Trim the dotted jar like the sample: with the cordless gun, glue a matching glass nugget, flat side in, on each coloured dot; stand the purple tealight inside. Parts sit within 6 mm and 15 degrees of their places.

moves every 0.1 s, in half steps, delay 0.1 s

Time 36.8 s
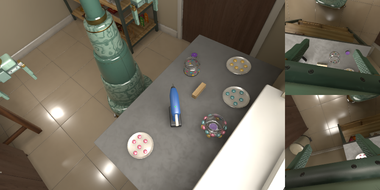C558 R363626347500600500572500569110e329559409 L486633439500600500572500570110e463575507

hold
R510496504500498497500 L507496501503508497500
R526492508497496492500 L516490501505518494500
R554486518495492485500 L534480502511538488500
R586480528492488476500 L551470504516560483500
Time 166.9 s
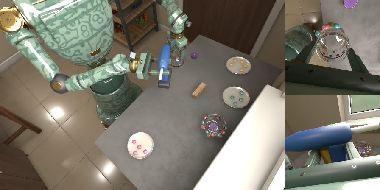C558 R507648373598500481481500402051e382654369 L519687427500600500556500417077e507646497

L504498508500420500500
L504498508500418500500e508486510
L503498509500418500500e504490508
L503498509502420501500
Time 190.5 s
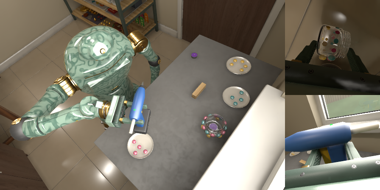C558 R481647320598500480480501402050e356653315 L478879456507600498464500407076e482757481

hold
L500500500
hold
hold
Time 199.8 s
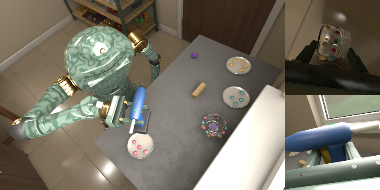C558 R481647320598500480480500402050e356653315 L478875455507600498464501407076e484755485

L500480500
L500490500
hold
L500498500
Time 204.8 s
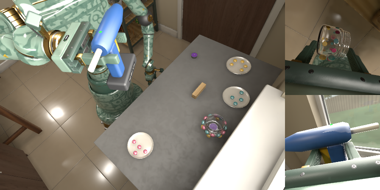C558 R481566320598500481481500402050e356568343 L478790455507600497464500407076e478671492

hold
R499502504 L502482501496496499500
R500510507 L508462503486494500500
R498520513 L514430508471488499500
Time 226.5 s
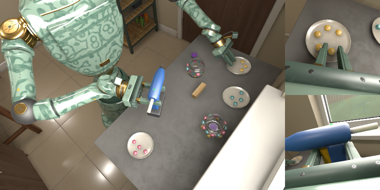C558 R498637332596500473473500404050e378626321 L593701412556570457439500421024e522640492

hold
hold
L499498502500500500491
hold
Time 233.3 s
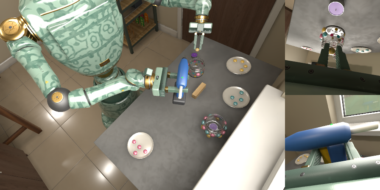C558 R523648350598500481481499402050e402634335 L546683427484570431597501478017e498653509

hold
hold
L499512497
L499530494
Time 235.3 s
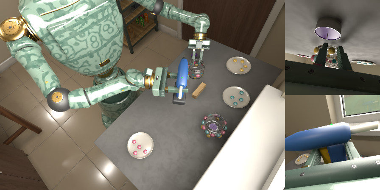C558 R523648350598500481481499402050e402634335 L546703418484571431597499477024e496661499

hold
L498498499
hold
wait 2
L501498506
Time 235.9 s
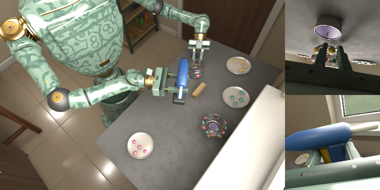C558 R523648350598500481481499402050e402634335 L546703418484571431597499477024e496661499

L502498511
L502494518
L503484524501502498500
L506452526500506493500
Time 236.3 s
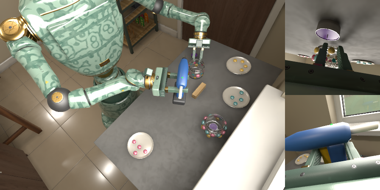C558 R523648350598500481481499402050e402634335 L546702420484571431597499477024e496660500

L509418523499510487500
L511384512499518477500e526460530
L516368494497526466500
L524388468498538450500
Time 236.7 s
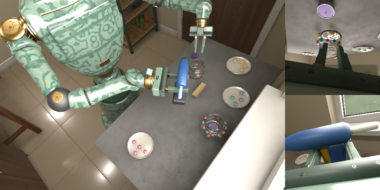C558 R523648350598500481481499402050e402634335 L548683424487572432594487467024e499653507

L534420443499550438520
L540452423501558431500
L546472412503562425500
L548486409505564421500
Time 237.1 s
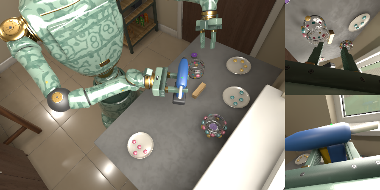C558 R523648350598500481481499402050e402634335 L556668411496577436560450437044e513643504

L549494407508564418500e554476432
L549500407509564419500e542492425
L547506406513564421500e532502418
L547514406515564421500
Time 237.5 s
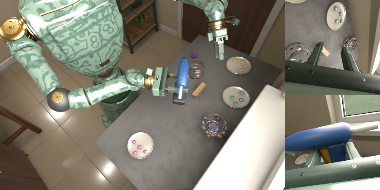C558 R523648350598500481481499402050e402634335 L566667392512579439491440421044e525637490

L547522406517562419500
L544540411519558423500
L541558416519552430500
L534574429517542444500
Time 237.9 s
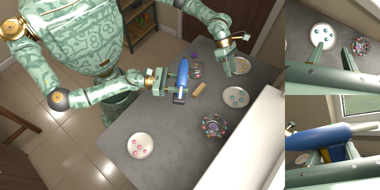C558 R523648350598500481481499402050e402634335 L576674373529575441432472432044e528639472

L523580445512530457500
L512566465508518474500
L506546480503510485500
L504522491500504493500
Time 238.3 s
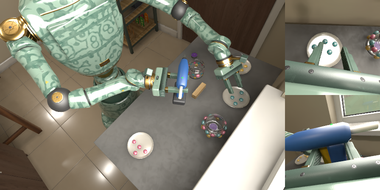C558 R523648350598500481481499402050e402634335 L581689363536572440416498446044e526644459

hold
hold
hold
L498506499500500500480
L498516499
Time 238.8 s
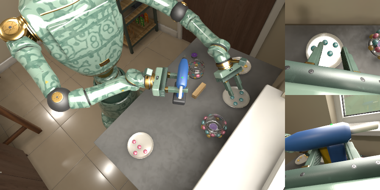C558 R523648350598500481481499402050e402634335 L581691362537571440415499447044e525645457

L497530498501500498500
L497538498
L498536499
L499532502
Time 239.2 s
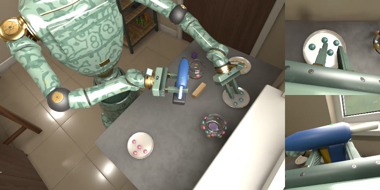C558 R523648350598500481481499402050e402634335 L581698361538571440415500447024e523647455

L499522502
L499512502
L500504500
hold
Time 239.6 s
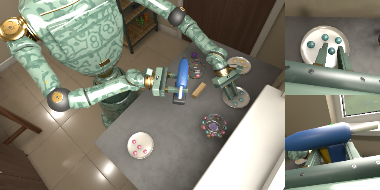C558 R523648350598500481481499402050e402634335 L581702361538571440415500447024e521649453

hold
L497498501500498500490
hold
L499498502500500500500
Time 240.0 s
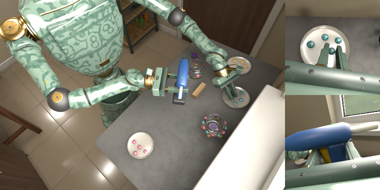C558 R523648350598500481481499402050e402634335 L581702361538571440416500446017e521649453

hold
hold
hold
L500490500
L497476501
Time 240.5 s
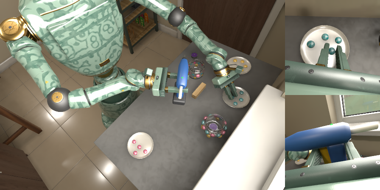C558 R523648350598500481481499402050e402634335 L581702361538571440415500447017e521649453

L495452504501496506500
L490430508500488514500
L479412512496476527500
L465406520497464539500
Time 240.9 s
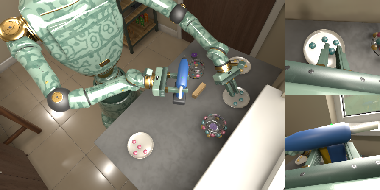C558 R523648350598500481481499402050e402634335 L580693362537573442418496443017e524646456

L450412531496452555500
L434422540495442567500
L422430546494434576500e520466531
L418434548493430580500
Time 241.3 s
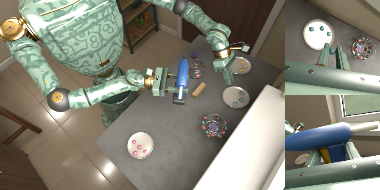C558 R523648350598500481481499402050e402634335 L570675368526582450447468421017e528640462

L416438549495430581500
L413438549494430583500
L412434547494430583500
L415434546495430581500
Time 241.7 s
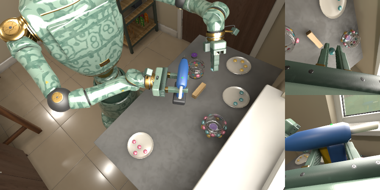C558 R523648350598500481481499402050e402634335 L553662378501588452516453413017e530636469

L416434544495430581500
L420434539495434579500e468544529
L428442528494442569500
L439454511497454554500
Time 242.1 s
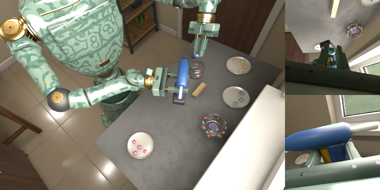C558 R523648350598500481481499402050e402634335 L536648387478579443576477440017e526642477

L455472491498472535500
L471486478498486518500
L484494477
L490496483
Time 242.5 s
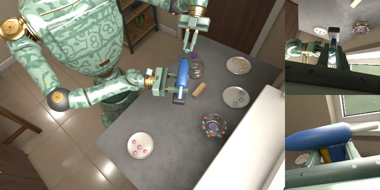C558 R523648350598500481481499402050e402634335 L526642387472571435592500460017e522648475

L494498491
hold
hold
hold
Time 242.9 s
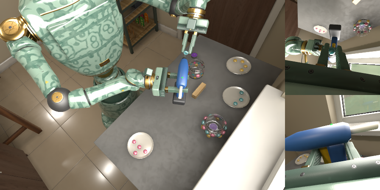C558 R523648350598500481481499402050e402634335 L525642384472571435592500460017e522649473

L499500502
R499498502500500500490 L498500503
R499498502500500500490 L498500503
R499498502501500498490 L499500502
hold
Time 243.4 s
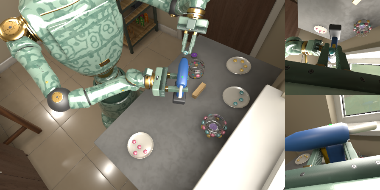C558 R523648350598500481481499402045e402634335 L525642384472571435592500460017e521649473

hold
R500496500
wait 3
R497498501500500500510 L502500508
R497498501500500500505 L506502519
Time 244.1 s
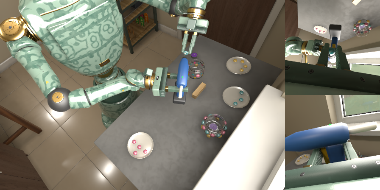C558 R523648350598500481481500402044e402635335 L525642384472571435592500460017e521649473

L518516534500502500500
L527532550501504503500
L539554563501506503500
L546572571501508503500
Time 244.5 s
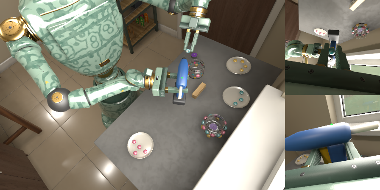C558 R523648350598500481481500402051e402635335 L528645391471570435591501459017e520649480

L551582574501508503500e470508555
L552586577500506500500
L552588577501504498500
L553586575501504498500
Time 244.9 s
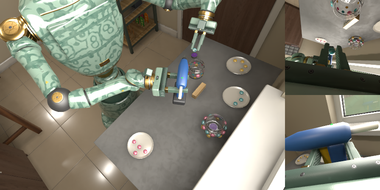C558 R523648350598500481481500402051e402635335 L539662406466569437589502454017e513651492

L550582568502502497500
L545574562
L532552546502500497500
L520532528
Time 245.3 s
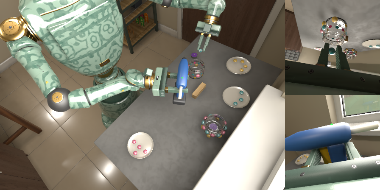C558 R523648350598500481481500402051e402635335 L550679421465570437588501452017e511649498

L508516513
hold
L499500502
hold
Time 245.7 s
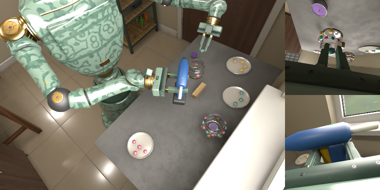C558 R523648350598500481481500402051e402635335 L553684424466571438588500452017e511649499

L498500499
L498510496
L496522492
L492540487e490524483
Re502490497 L490552483499500497500e486528478
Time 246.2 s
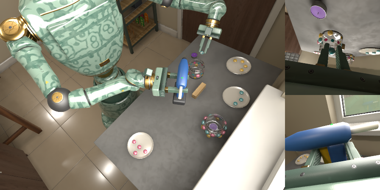C558 R523648350598500481481500402051e402635335 L552687423466570438588501452017e511650498

L489548478e488526479
L487534477
L488520479
L490506483
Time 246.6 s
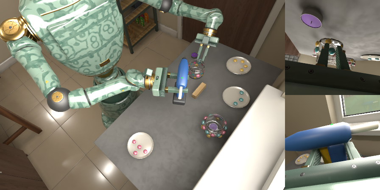C558 R523648350598500481481500402051e402634335 L550697419466571438588500452017e508655494

L492500490
L495498494
L496498495
L496498495
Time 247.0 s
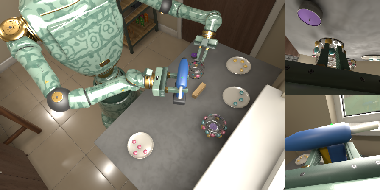C558 R523648350598500481481500402051e402634335 L549697416467571438588500452017e508656493

L496498495
L498498496500500500510
L497498498500500500506
L497498498
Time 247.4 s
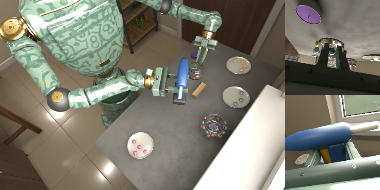C558 R523648350598500481481500402051e402634335 L548697415467571438588500452017e508657492

hold
L498498499
L498498499
hold
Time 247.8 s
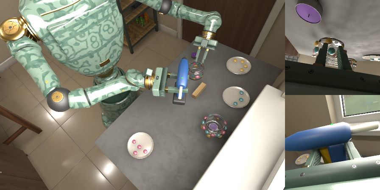C558 R523648350598500481481500402051e402634335 L548697415467571438588500452023e507657492

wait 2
R493494495 L501498503
R484492489 L503498509
R469486479500502500500 L506494516
R457480471500504500500 L510484521498502499500
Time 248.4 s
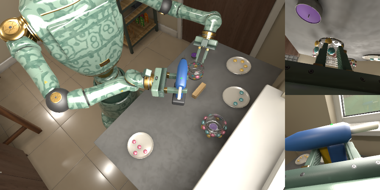C558 R521647349598500481481500402051e401633333 L548697416467571438588500452023e508656492

R443474459500504500500 L512454525495510494500
R433472449500504500500 L510420521490518486500
R422470444500506500500 L496394499483528479500e520466521
R417466441500506500500 L478388475478538473500e519472508
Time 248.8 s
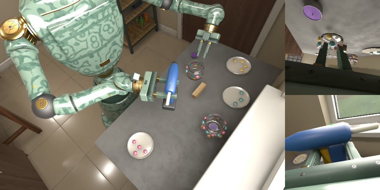C558 R510643341598500478478500402051e390630326 L551688420466570437584493447023e510651497

R418466439500506500500 L458412445472546466500e517488490
R418468439 L441442420470552462520e514504473
R418468439501506498500 L429466405468554461500e511516459
R418468439501506498500 L424476399468554459500e511520449
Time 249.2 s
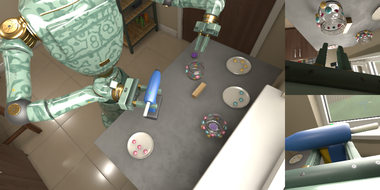C558 R492636328597501474474500403051e372624319 L543670410462567437558464427034e514648495

R418466439498506499500 L420484394468554459500e510522439
R416466438498506499500 L420488394468554459500e510520432
R417466438500506500500 L422492395466552457500
R417466441500506500500 L421494395466552457500
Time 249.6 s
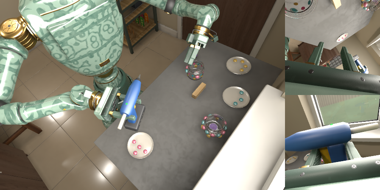C558 R475630315595500470470500405051e352618317 L526666388456565438512436424043e516652483

R417466441500506500500 L422498395466552457500
R418468439500506500500 L422502395467552456500
R420468440500506500500 L421504395467552456500e495510405
R425470446 L423506396467550456500e487506402
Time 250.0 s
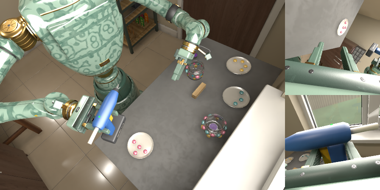C558 R457623303594501466466500406051e334612321 L510666366453565440464424446043e518654465

R437474457498504499500 L424508395466550455500e485500402
R452478464 L423510396466550455500e482494403
R468488476500504500500 L423514396468550454500e476490401
R480490484 L424516395467550453500
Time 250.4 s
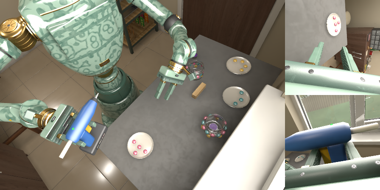C558 R444618293593500464464500407051e322608326 L494668345452566442427434485043e515654445

R487494494 L423518396467548453500
R496496499 L424524399468548454500
L430540404468546454500
L440560415471540458500
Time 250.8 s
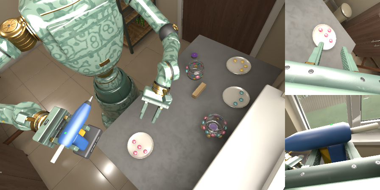C558 R441617291593501462462500407051e320608327 L478672323454569444411463528043e508650424

L450572434476534464500
L464574453480528472500
L479560471486518481500
L489542485492510487500
